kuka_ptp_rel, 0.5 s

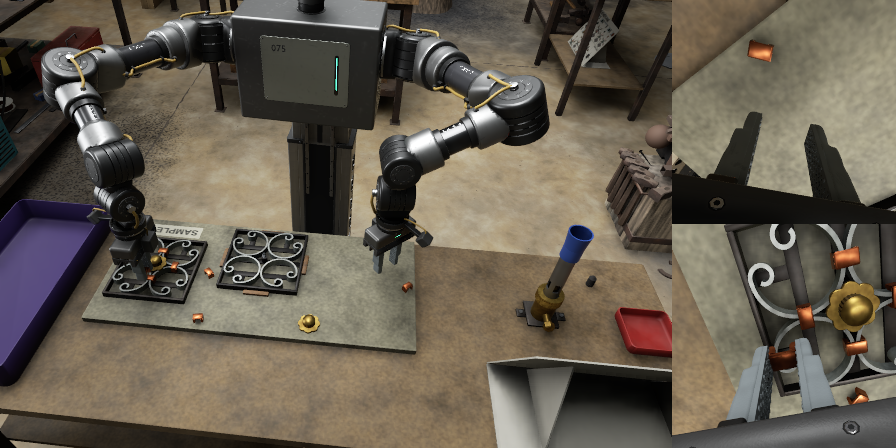R joints 99 30 -114 85 -71 9 53, 584 -276 954, 1 -1 -100, -100 -4 -1, 20. L joints 103 35 -119 117 -66 0 35, 460 251 948, 0 -1 -100, 72 -70 1, 37. Torso joints 783. Base. Camera 1251 243 1798, -72 -10 -68, -16 99 2

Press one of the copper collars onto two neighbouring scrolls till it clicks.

R: PTP_REL {A1 0.61, A2 -9.40, A3 1.99, A4 18.25, A5 0.81, A6 -4.67, A7 25.86}
R: GRIP(9.6)
L: PTP_REL {A1 -2.15, A2 5.09, A3 -2.61, A4 -3.70, A5 1.78, A6 -1.93, A7 -9.36}
